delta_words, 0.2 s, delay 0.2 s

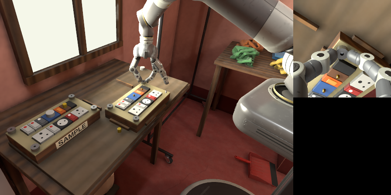R 18 471 853, 0 100 -10, 100 0 0, 15, tips 0 -20 174, 30 110 168, 0 18 177, -30 110 168. Camera 566, 4 57 82, 100 -7 0

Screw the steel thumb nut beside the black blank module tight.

R left 1 down 3 near 1 cw 48 tipright 5 close 14t500502500i500500501m500493498r500499500
